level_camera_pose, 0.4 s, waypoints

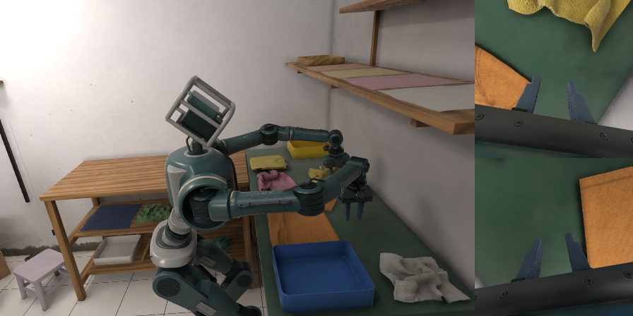R 394 643 970, -1 100 0, -100 -1 -4, 35. L 432 639 1289, 8 100 0, 100 -8 4, 40. Base. Camera 723, -3 36 93, 100 7 0
R598661492499600500400499496035 L608660572508600500600492504040 B500500500

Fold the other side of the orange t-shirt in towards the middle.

R580675476494600500400494496035 L600674556499600500600501504040 B501500500
